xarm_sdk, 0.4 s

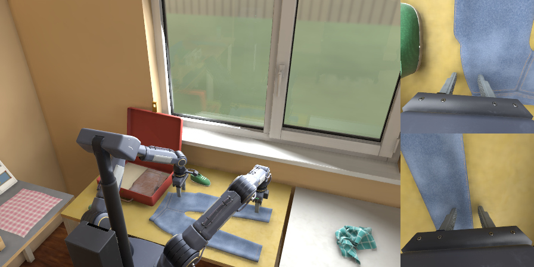R 590 -378 15, 0 0 -100, 100 4 0, 50. L 549 46 15, 0 0 -100, -100 -4 0, 50. Base. Camera -674 -630 1245, 78 35 -52, 39 -92 -3
right.set_servo_cartesian([589.7, -377.8, 15.0, -179.9, 0.0, 92.2])
right.set_gripper_position(386)
left.set_servo_cartesian([549.2, 46.2, 15.2, 180.0, 0.0, -87.6])
left.set_gripper_position(386)
base.move(0.0, 0.0, 0.0)

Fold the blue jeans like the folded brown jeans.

right.set_servo_cartesian([589.5, -377.5, 10.6, -179.9, 0.0, 92.2])
right.set_gripper_position(387)
left.set_servo_cartesian([549.1, 46.6, 10.0, 180.0, 0.1, -87.6])
base.move(0.1, 0.0, 0.0)
